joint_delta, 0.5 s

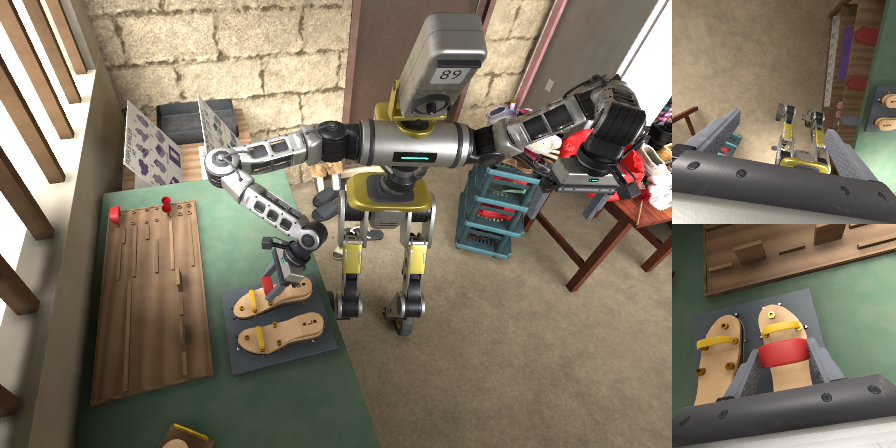R joints 85 72 -106 130 -129 100 135, 348 -387 869, 15 -56 -82, -96 -27 0, 58. L joints 155 33 -131 80 139 -103 33, 412 231 1230, 0 0 -100, 0 -100 0, 110. Torso joints 378. Base. Camera 983 -289 1787, -69 7 -72, 4 100 6

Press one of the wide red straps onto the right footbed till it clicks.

R488495495493489491506490 B500500500
